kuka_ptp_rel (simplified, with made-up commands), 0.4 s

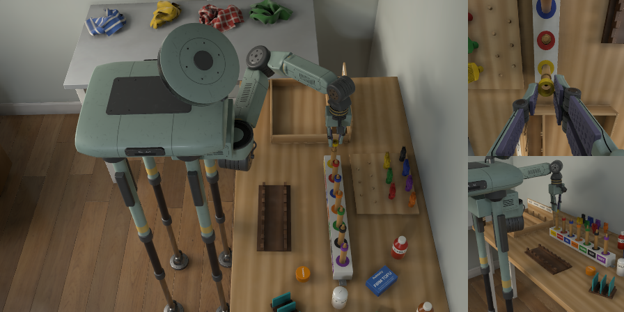R joints -78 110 64 119 59 101 42, 579 77 192, 0 0 -100, -100 0 0, 22. Torso joints 615. Base. Camera 363 -1213 1680, -8 63 -77, 100 3 -7

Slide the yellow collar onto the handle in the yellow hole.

PTP_REL {A1 -0.11, A2 -0.54, A3 0.67, A4 0.82, A5 0.70, A6 -0.59, A7 -0.23}
GRIP(13.9)
